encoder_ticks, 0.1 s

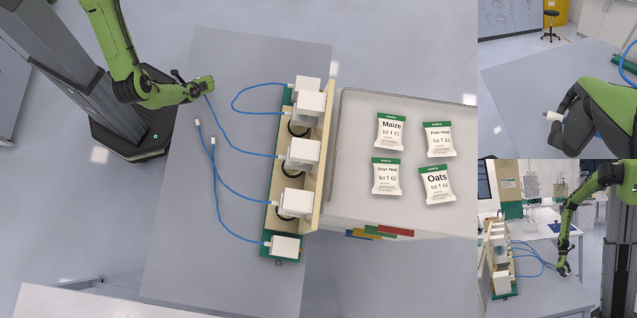R joints -51 38 79 9 83, 122 -398 35, 15 41 -90, 80 -58 -13, 3, tips 18 34 106, 18 58 108, 7 45 62, -10 43 55. Torso joints 879. Base. Camera -357 -874 1533, 19 12 -97, 51 -86 -1
1465,2479,2951,2147,2995,3,18,34,106,18,58,108,7,45,62,-10,43,55,879,0,0,2048

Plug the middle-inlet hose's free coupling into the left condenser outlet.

1479,2527,3022,1972,3084,0,19,48,98,22,39,96,7,45,62,-10,42,56,879,0,0,2048
